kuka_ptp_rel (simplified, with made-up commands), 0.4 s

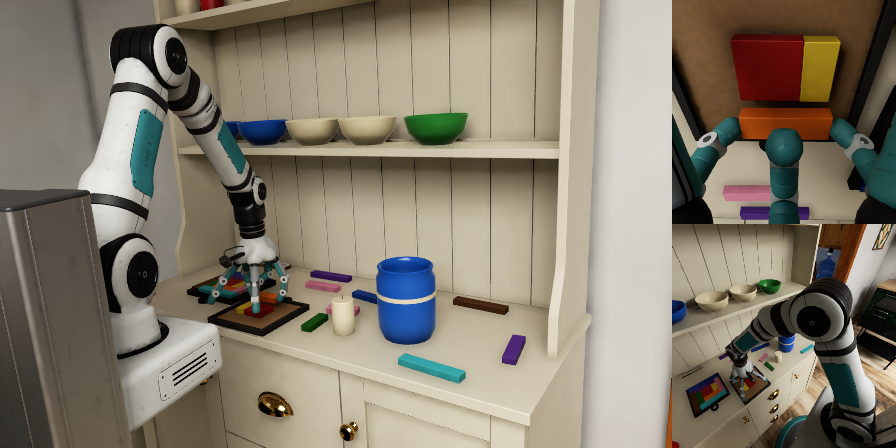R joints -10 23 115 -2 39 -18, 539 84 43, 5 -1 -100, 87 49 4, 109, tips 0 -119 127, 111 -37 130, 27 39 148, 13 -17 93, -42 -13 149. Torso joints 673. Base. Camera -454 -653 489, 86 46 -23, 45 -89 -6

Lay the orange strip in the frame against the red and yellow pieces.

PTP_REL {A1 -0.07, A2 1.33, A3 0.51, A4 -0.08, A5 -1.85, A6 0.16}
GRIP(106.6)
